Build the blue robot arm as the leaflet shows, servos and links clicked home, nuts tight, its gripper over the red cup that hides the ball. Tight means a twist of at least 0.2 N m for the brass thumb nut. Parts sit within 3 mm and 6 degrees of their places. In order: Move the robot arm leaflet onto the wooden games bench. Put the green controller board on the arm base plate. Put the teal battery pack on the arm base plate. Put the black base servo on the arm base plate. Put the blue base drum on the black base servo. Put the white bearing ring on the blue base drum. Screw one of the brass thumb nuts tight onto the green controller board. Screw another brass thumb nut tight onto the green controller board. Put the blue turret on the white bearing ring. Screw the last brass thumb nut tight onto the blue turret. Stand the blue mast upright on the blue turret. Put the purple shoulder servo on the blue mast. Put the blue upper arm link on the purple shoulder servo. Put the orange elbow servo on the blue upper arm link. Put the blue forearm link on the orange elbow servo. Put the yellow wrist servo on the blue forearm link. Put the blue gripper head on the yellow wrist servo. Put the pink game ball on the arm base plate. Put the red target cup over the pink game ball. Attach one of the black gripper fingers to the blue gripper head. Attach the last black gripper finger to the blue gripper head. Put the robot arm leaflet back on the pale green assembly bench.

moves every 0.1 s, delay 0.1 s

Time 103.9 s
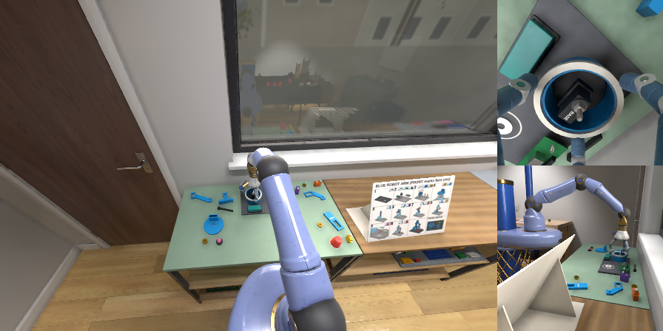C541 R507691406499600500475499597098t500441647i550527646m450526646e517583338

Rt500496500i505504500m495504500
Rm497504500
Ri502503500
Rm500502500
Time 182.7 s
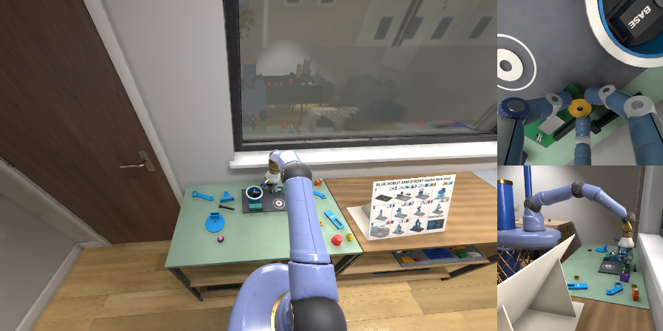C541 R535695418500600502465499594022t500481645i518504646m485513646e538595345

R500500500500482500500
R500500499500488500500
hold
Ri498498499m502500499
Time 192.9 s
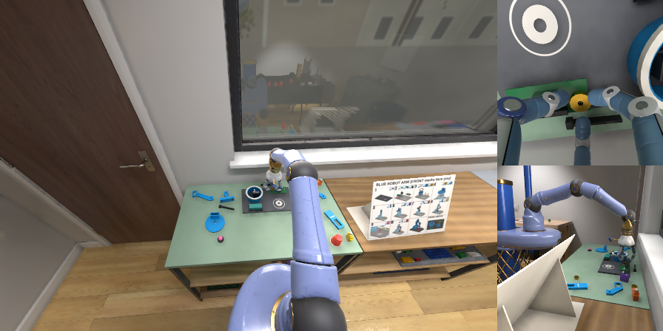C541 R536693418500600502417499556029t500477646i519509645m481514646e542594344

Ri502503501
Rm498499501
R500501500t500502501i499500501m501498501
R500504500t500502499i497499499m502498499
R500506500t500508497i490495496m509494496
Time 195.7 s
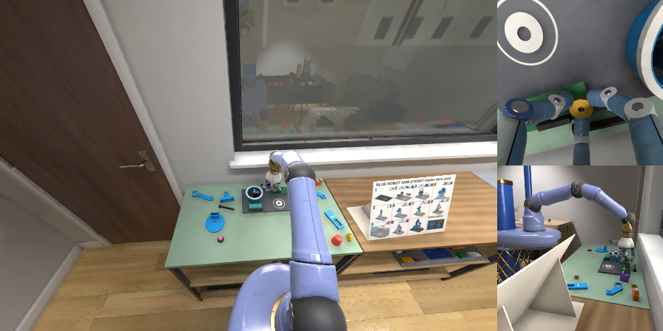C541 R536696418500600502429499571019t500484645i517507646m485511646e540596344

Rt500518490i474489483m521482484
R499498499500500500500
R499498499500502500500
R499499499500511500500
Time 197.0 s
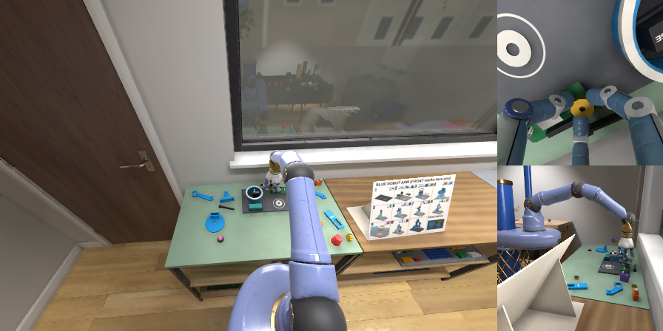C541 R536696418500600502451498587018t500484645i518506646m486509645e539595345

R499499500i471496484m519481486
hold
Ri472498485m519479485
R500499500500498500500t500513493i479495488m515484489
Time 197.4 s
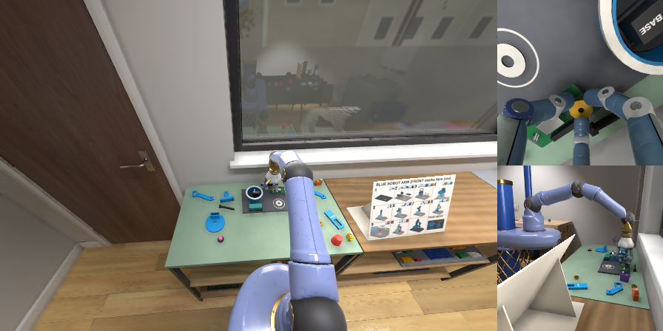C541 R535696417500600502461498592018t500485645i516504645m485511646e538595344

R500499500500481500500t500505498i492499497m506494497
R501499500500466500500t500499500i501500500m500501500
R501499501500475500500t500499500i501500500m501502500
Rt500499499i502499499m501503499
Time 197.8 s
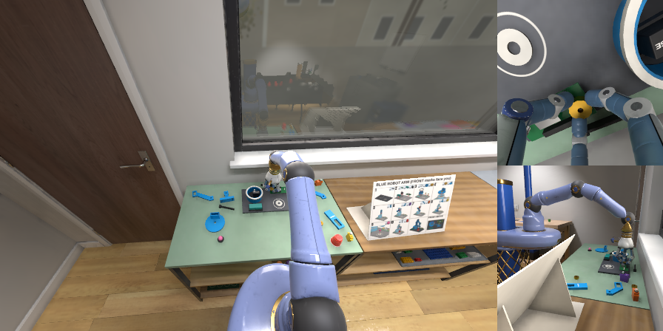C541 R535696417500600502438499578021t500483646i516506646m482509646e540595345

Rt500499499i501499499m499503499
Rt500497500i502500499m497503500
Rt500497500i502500499
R500499499i503501500
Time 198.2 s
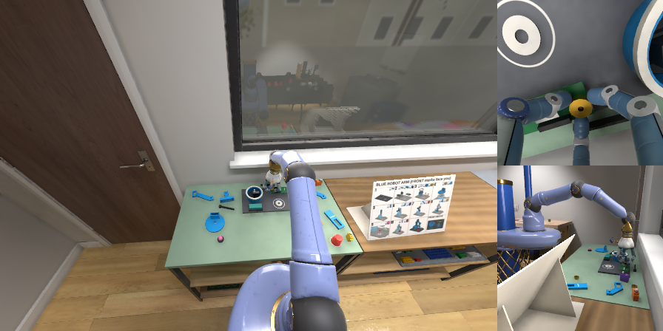C541 R536696418500600502432499573026t500480645i519507645m482513645e540595345

R500497499t500497501i502504501m498500501
R500494500500498500500t500497501i502505501
R500495500500493500500t500497501m498499500
R500496500500488500500i501503501
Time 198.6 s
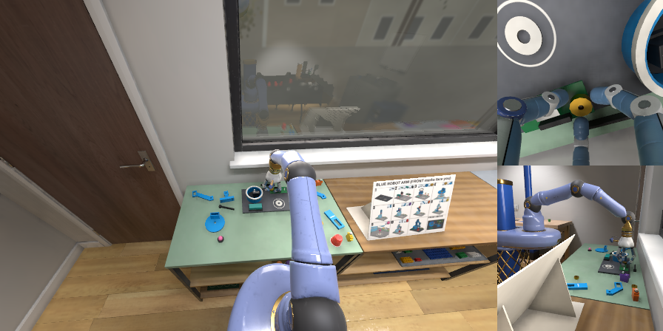C541 R536694418500600502431499572032t500476646i522510646m479514646e540595344

R500496500500485500500m499500500
R500496500500485500500t500499500
R500498499500491500500
hold
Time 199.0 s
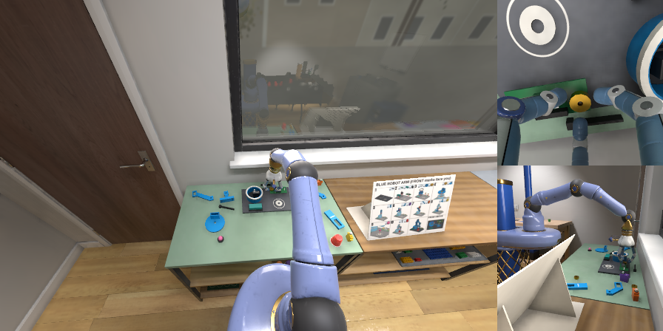C541 R535693418500600502418499557035t500475646i523513647m478513646e542594344

hold
hold
R500503501t500501499i497499499m502499499
R500506501499500500500t500507497i490495496m509494496
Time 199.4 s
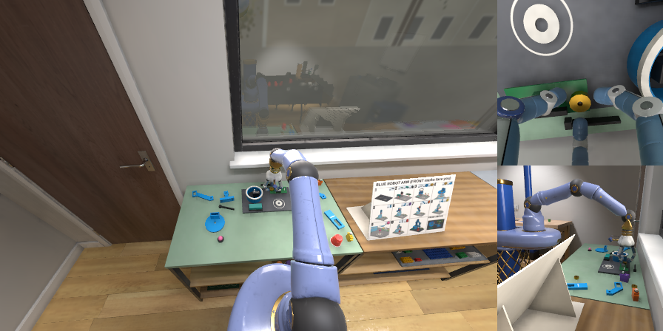C541 R535693418500600502416499555035t500474646i523513647m478513646e542594344

R501507500t500501500i498499499m502499499
R501506500499500499500t500506499i492495497m508495497
R500504499t500511496i486492493m514492493
R500502500t500511495i485491492m515491492
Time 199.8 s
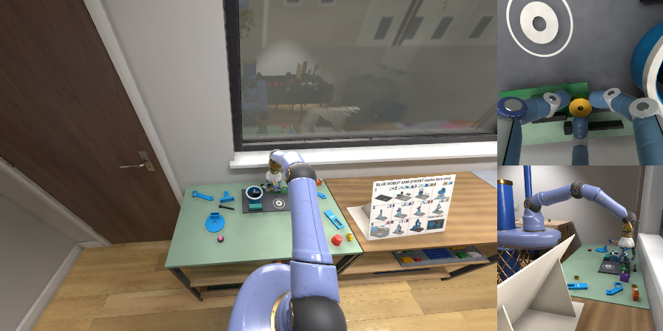C541 R535695418500600500416500555022t500481644i516509644m483510644e541596345

Rt500494503i506504503m495503503
Rt500492504i508505504m493504504
Rt500497501i501500501m499500501
Rt500510496i484491493m515491493
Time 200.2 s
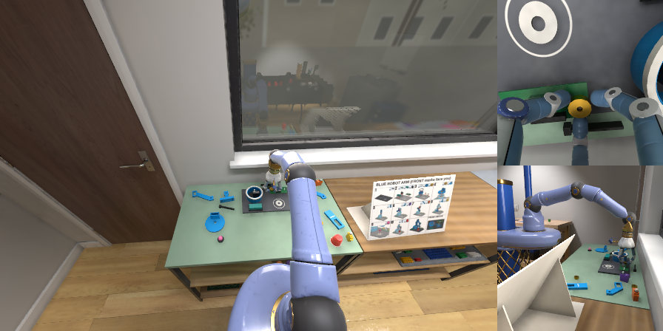C541 R535696418501600500416500555029t500479646i520512647m480512647e541597345

R500500500t500520490i472484483m527484483
Rt500520489i473485481m527485481
Rt500516491i478487485m523487485
Rt500515492i480487486m521487486
Rt500516492i479487486
Ri478486485m522486485
hold
Rt500517490i478486484m523486484
Rt500518490i477486484
Ri477485483m524485483
Rt500519490i476485483
R501498500
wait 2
R500498500500506500500
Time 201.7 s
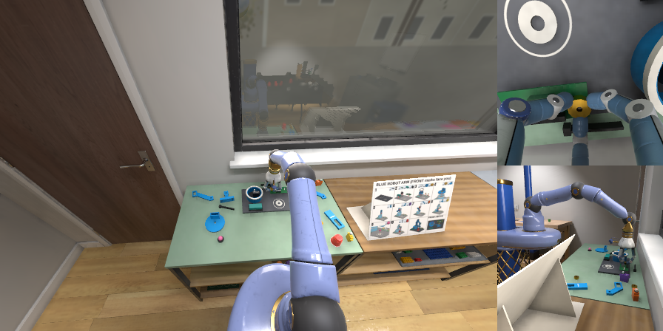C541 R535696418501600500416500555018t500483644i514509645m485509645e541597345

R500498500500512500500
R500498500500514500500
R500498499500514500500
R500499499500514500500i474487482m521483483
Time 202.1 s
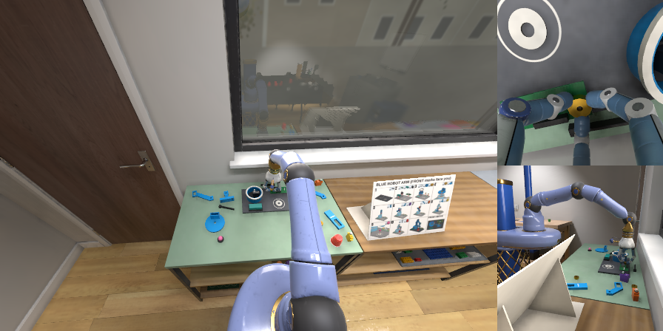C541 R535696418501600500427500568018t500483644i516507645m487511644e540597345

R500499499500514501500i473488482m520481484
R500498499500514501500
R500498499500513500500
R500499499500510500500i471491481m518479484
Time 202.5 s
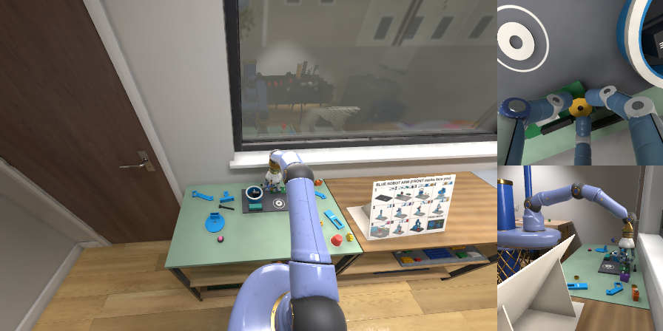C541 R536696418500600500442500581019t500483644i517505645m488512644e540597345

R499499499500507500500
R499498499500506500500i469493481m517478484
R499499499500505500500m519483486
R499499499500505500500
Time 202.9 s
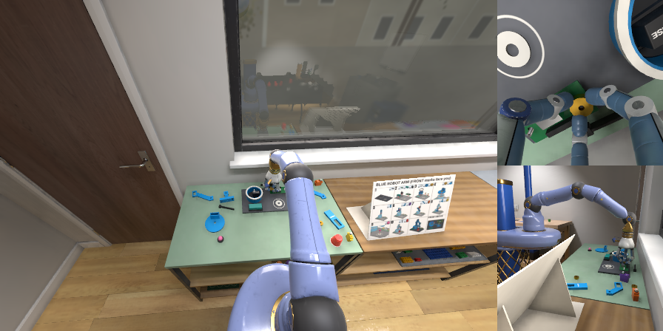C541 R536696418500600500451500587018t500483644i518505645m486507644e539597345

R499499499500505500500
Ri468494480
hold
R499499500500501500500
hold
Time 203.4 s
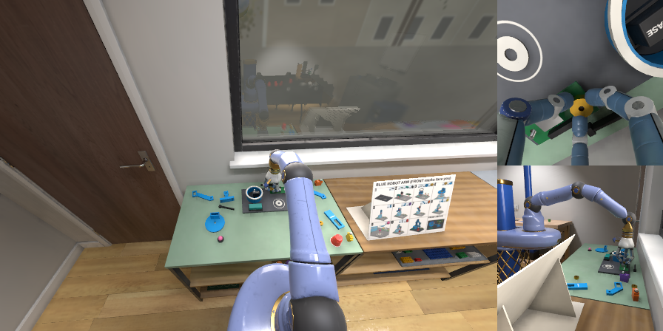C541 R536696418500600500454500589018t500483644i517505645m485508644e539597345

R499499500500499500500t501514493i476492486m516487489
R499499500500486500500t500505498i491499497m506495497
R500499499500475500500t500499500i500501500m500501500
R500499499500481500500i501501500m500501500
Rt500498500i502500500m500502500
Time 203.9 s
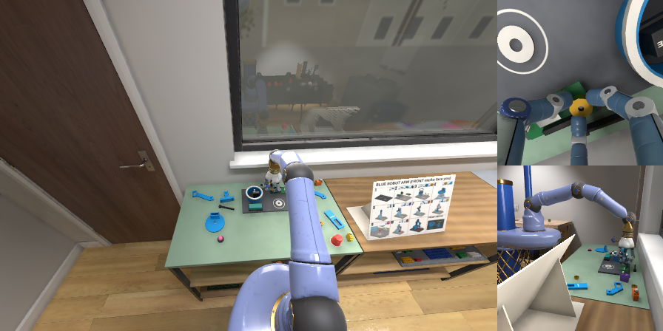C541 R536696418501600500438500578021t500482645i518507646m483508645e539596345

Ri502499499m500502499
hold
hold
hold
R500493500
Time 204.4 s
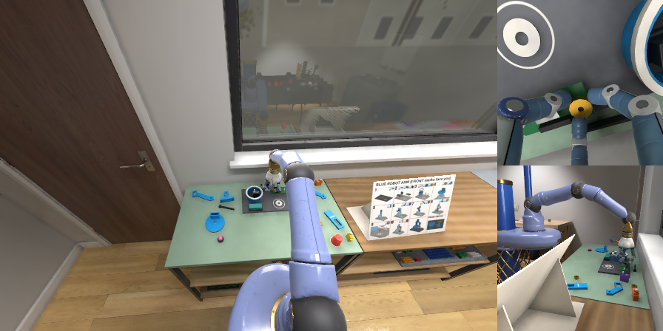C541 R536696418501600500434500575025t500480645i520506645m482510645e540596345

R500487500m502501500
R500485499i500501500m501500500
R500487499t500497501i501503501m498501501
R500491500t500496501i501504501m497501501
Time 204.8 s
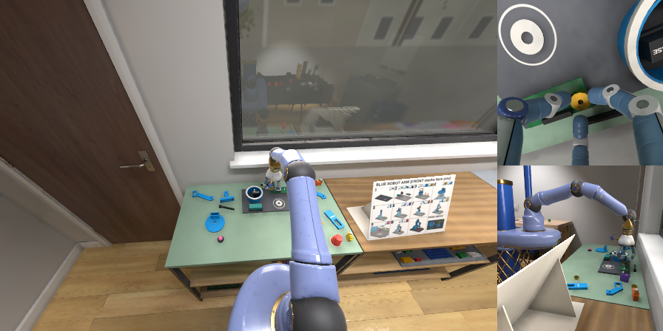C541 R536691418501600500434500575025t500480645i520507645m483511644e540594344

Ri501504502m497502502
Rt500497501i501503501m497501501
Rm498501501
hold
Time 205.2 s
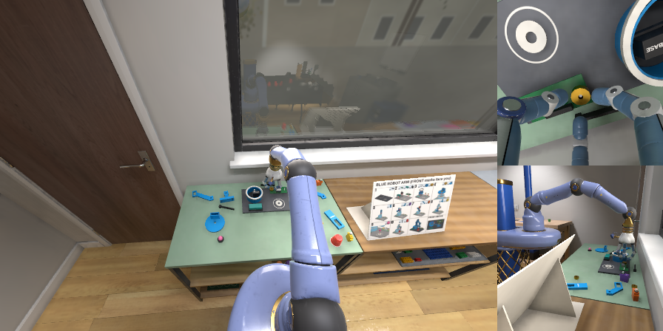C541 R535689418501600500434500575033t500475646i521512646m479512646e540592344

hold
Ri500501500
R500501500
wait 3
R508496493500499500500t500499500i501501500m499501500
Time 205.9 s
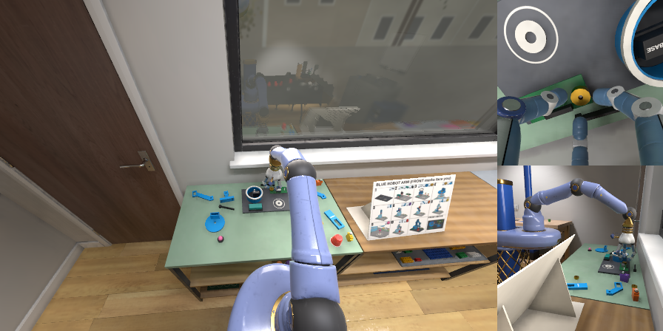C541 R535689418501600500434500575033t500475646i521512646m479512646e540593344

R516493486
R526492478500498501500i501500500
R534494471500497501500
R539496467500496500500
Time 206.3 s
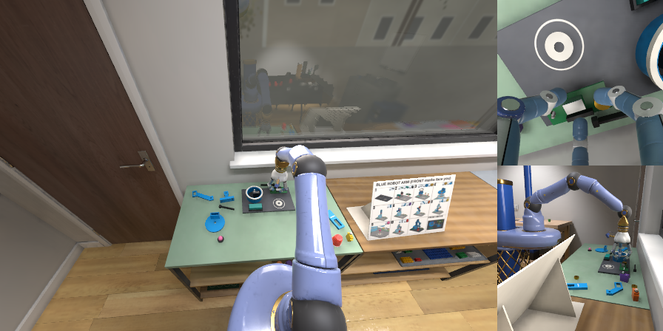C541 R544687410500600501432499573035t500474646i522513647m478513646e544585340

R542497464499495500500
R543497463499495500500
R544497463499495500500
R543496463499494500500
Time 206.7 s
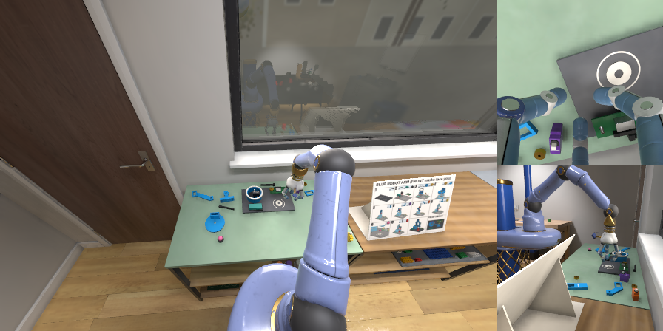C541 R565686393500600501426499567036t500474646i522513647m478513646e558571330

R542497463499494500500
R541498465499495500500
R538498467499496500500
R534499470499497500500
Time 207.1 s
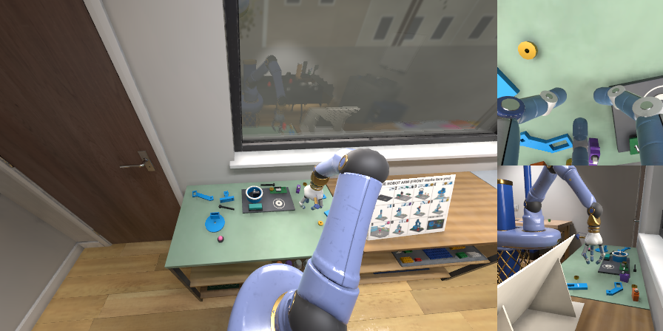C541 R581685379500600500421500562036t500474646i522513647m478513646e566567323

R530501474500497500500
R525504479
R519508484499499500500
R511511492
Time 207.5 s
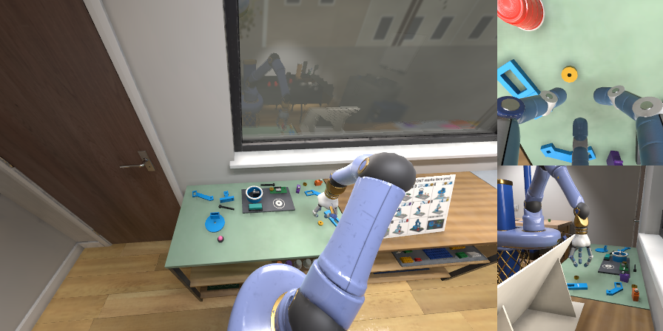C541 R593686368499600500419499559036t500474646i522513647m478513646e574564316

R504513497
hold
R499502500
hold
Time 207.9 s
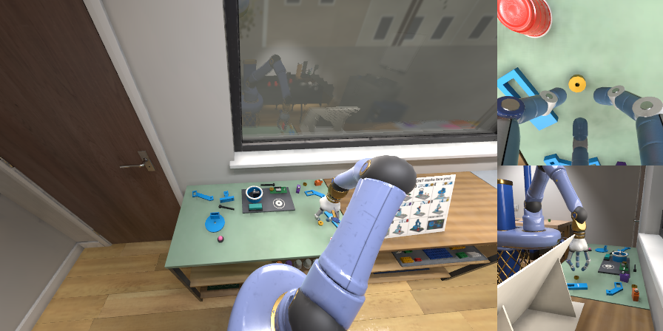C541 R595690367499600499419500559036t500474646i522513647m478513646e576567316

R500500500
R501502500
R501510498
R502519495
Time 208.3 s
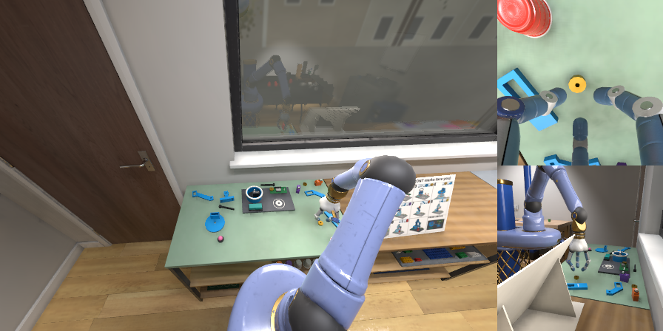C541 R595691367500600499419500559036t500474646i522513647m478513646e576567317

R502522496
R501521497
R500516499
R500511499
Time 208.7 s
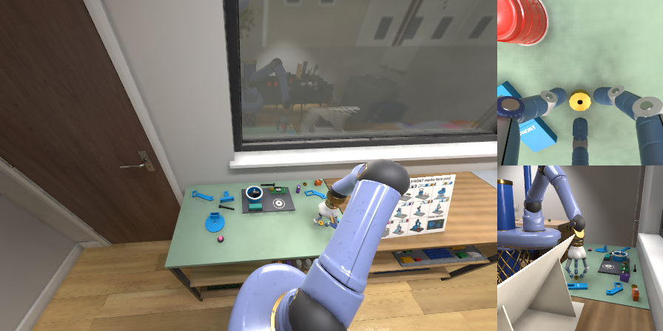C541 R596700365499600499419500559036t500474646i522513647m478513646e578572319

R500506500
R500502500
hold
hold
Rt500505500i495497500m504497500
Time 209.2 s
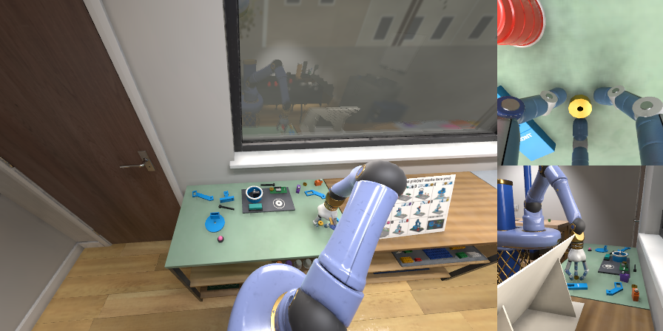C541 R596702365499600499419500559036t500474646i522513647m478513646e579574321

Rt500511500i490495500m509494500
Rt500504500i497498500m503498500
Rt500504499i494497498m506497498
Rt500506497i491495495m509495495
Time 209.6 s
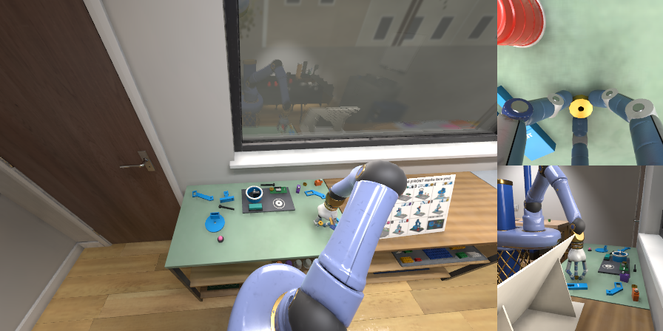C541 R596702365500600499419500559023t500481647i517510647m482510647e579574321

Rt500507497m510495495
Rt500507497i491495496m509495496
Rm509495496
hold
